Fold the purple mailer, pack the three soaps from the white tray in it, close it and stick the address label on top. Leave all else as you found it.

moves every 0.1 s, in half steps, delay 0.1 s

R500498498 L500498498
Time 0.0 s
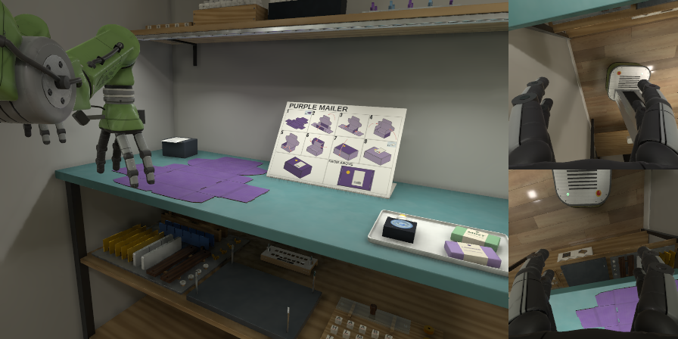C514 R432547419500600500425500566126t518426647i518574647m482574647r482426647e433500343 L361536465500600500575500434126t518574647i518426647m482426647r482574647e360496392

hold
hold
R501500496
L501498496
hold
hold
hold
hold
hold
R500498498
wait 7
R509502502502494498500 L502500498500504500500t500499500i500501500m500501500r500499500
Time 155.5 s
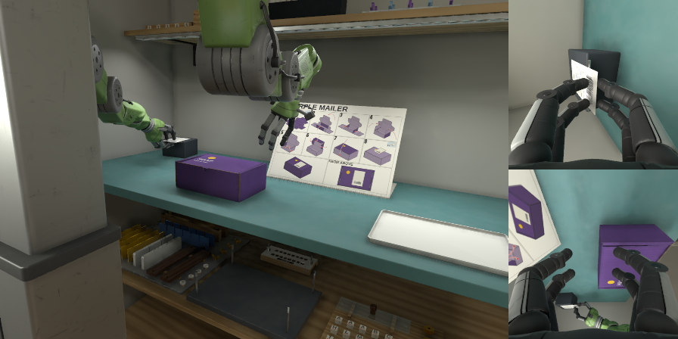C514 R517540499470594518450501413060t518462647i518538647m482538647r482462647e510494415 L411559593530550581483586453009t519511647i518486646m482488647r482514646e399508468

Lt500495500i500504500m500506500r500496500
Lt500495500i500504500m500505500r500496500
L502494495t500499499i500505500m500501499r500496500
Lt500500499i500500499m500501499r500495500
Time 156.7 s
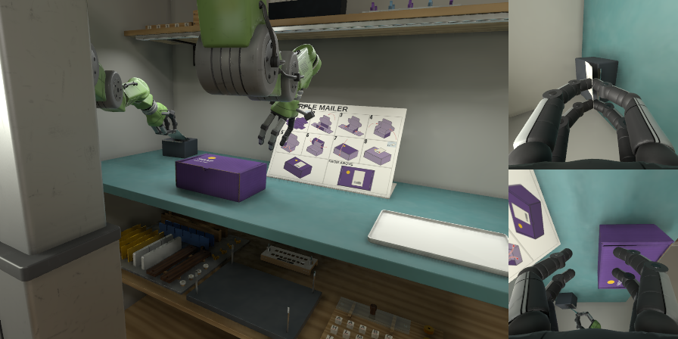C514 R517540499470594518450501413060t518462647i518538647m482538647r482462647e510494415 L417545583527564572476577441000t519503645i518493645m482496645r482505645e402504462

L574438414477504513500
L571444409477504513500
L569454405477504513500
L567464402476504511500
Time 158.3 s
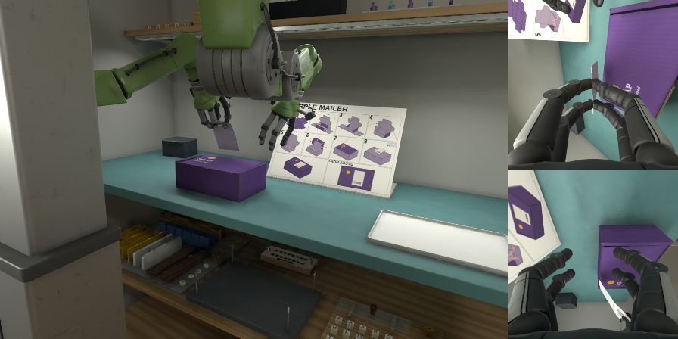C514 R517540499470594518450501413060t518462647i518538647m482538647r482462647e510494416 L477528499531575559464567435000t519503645i518493645m482496645r482505645e406504414

L509526433533506477500
L500512466518504488500
L500504491
hold
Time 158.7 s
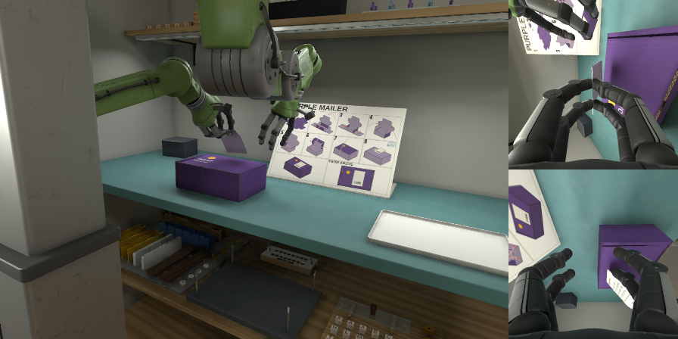C514 R517540499470594518450501413060t518462647i518538647m482538647r482462647e510494416 L480531488541557571472582451000t519503645i518493645m482496645r482505645e390510404

hold
hold
hold
L495498496
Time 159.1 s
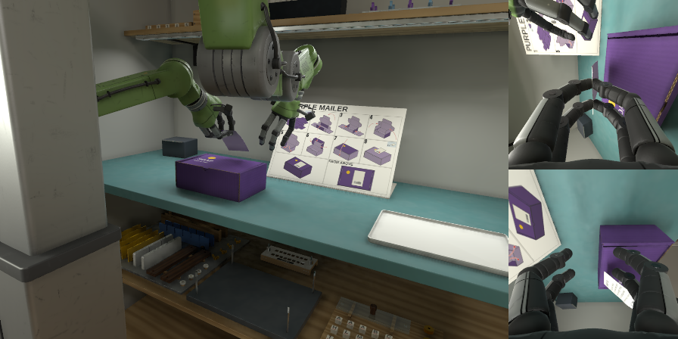C514 R517541499470594518450501413060t518462647i518538647m482538647r482462647e510494416 L480532489541557571472582450000t519503645i518493645m482496645r482505645e390510404

hold
hold
hold
R473502513495500491500 L500518500
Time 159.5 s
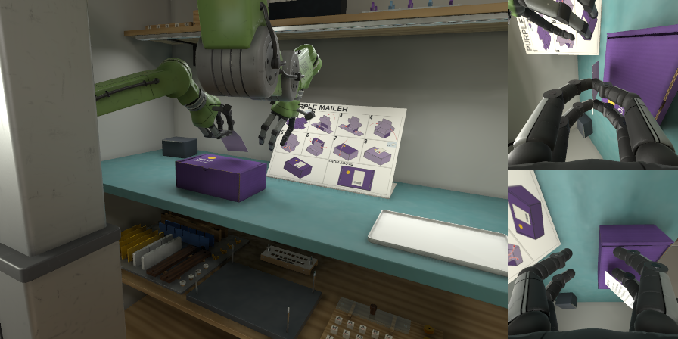C514 R517540499470594518450501413060t518462647i518538647m482538647r482462647e510494416 L480532488541557571472582450000t519503645i518493645m482496645r482505645e390510403

R446504527489500483500 L501536502
R435504531487500480500 L496538497
R433506532488502479500 L493530492
R434514529488502479500 L492528486
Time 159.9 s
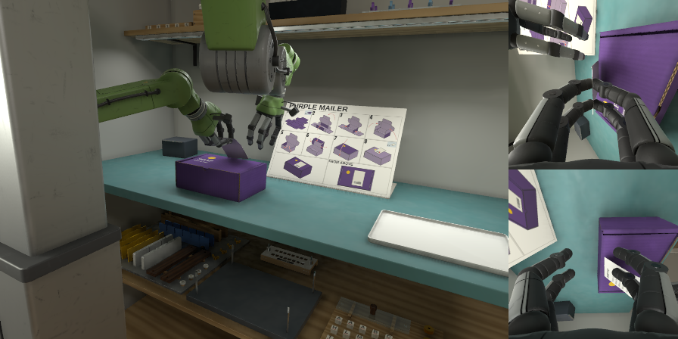C514 R505542506483598510450500413060t518462647i518538647m482538647r482462647e502490424 L480539488541557571472582450000t519503645i518493645m482496645r482505645e389511403

R438522525488500479500 L491528480
R443528520488500479500 L489528476t500473482i500541467m500539470
R447532516490500482500 L490528478
R466534505494500489500 L494518485
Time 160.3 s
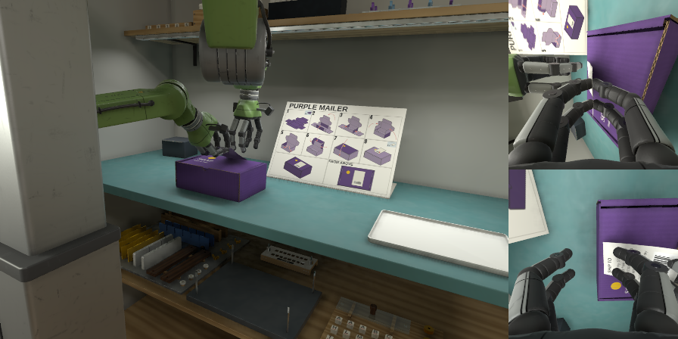C514 R494547510497600501450500413060t518462647i518538647m482538647r482462647e494487431 L478545485541557571471582450000t519503645i518493645m482496645r482505645e386512402

R486532496
R498526492
R502518495
R503508496
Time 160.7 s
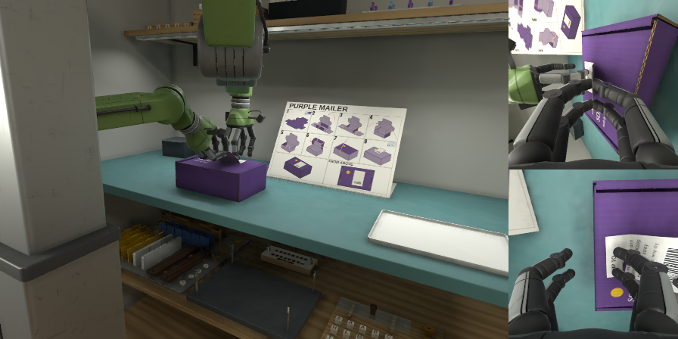C514 R490554510500600500450500414060t518462647i518538646m482538647r482462647e491488433 L477547484541557571472582450000t519503645i518494645m482496645r482505645e384512401

hold
L499498498
Rm500499500
Lt500493496i500524484m500522487r500479488
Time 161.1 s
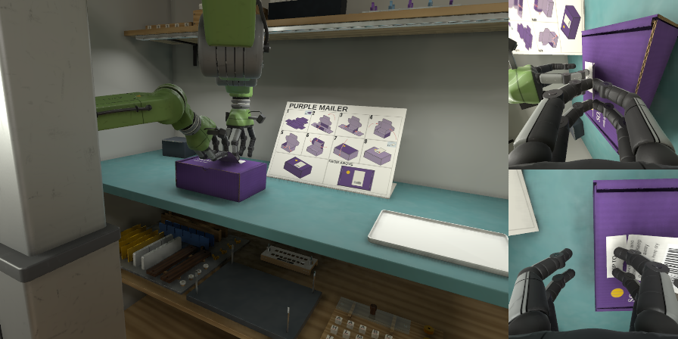C514 R490554510500600499450499414061t518462647i518538646m482538647r482462647e491487433 L477547484541557571471582451000t519503646i518494645m482495646r482505645e384512401

Ri500499501 Lt500499500i500491500m500491500r500499500
Lt500499500i500492499m500492499r500499500
Li500492499m500492499r500499500
Li500491499m500491500
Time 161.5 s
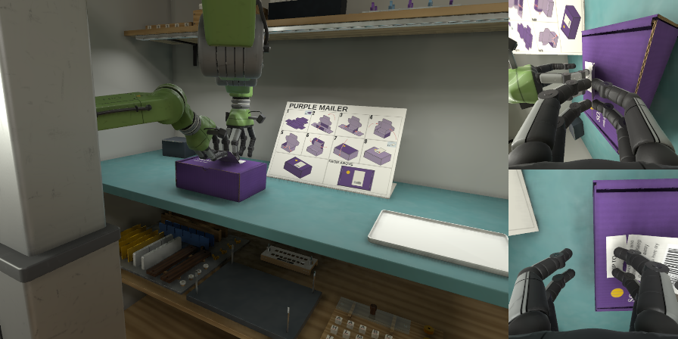C514 R490554510500600499450499414061t518462647i518538646m482538647r482462647e491487434 L477547484541557571472582450000t519503646i518488644m482490645r482505645e384512401

Li500487502m500487502
Li500485503m500485503
Ri500499501 Li500484503m500485503
hold
